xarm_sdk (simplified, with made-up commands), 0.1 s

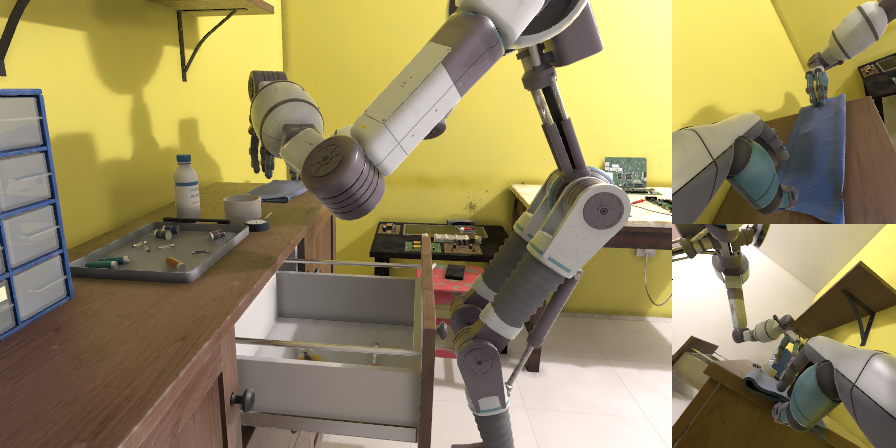R 613 -364 237, 3 79 -61, 3 61 79, 18, tips 22 36 153, 30 75 155, 6 75 155. L 646 -99 312, 5 -6 -100, -54 84 -8, 44, tips 21 -26 153, 30 -90 154, 6 -90 154. Camera 233 1221 520, 16 -95 -26, -99 -16 -1
right.set_servo_cartesian([612.5, -364.1, 237.1, 127.4, -0.6, 177.7])
right.set_gripper_position(130)
right.move_thumb(21.9, 36.4, 153.4)
right.move_index(29.6, 75.0, 154.8)
right.move_middle(5.8, 75.1, 154.6)
left.set_servo_cartesian([645.8, -99.1, 311.8, -175.6, 0.3, -147.5])
left.set_gripper_position(316)
left.move_thumb(21.1, -25.7, 153.4)
left.move_index(29.8, -90.4, 154.5)
left.move_middle(5.8, -90.2, 154.1)

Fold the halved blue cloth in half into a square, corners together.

right.set_servo_cartesian([612.7, -366.9, 239.1, 127.4, -0.6, 177.7])
right.set_gripper_position(63)
right.move_thumb(20.9, 41.4, 153.4)
right.move_index(29.6, 69.0, 154.8)
right.move_middle(5.8, 70.1, 154.6)
left.set_servo_cartesian([645.8, -99.1, 311.7, -175.6, 0.2, -147.5])
left.move_thumb(21.0, -25.0, 153.4)
left.move_index(29.9, -91.0, 154.3)
left.move_middle(5.5, -90.5, 154.7)
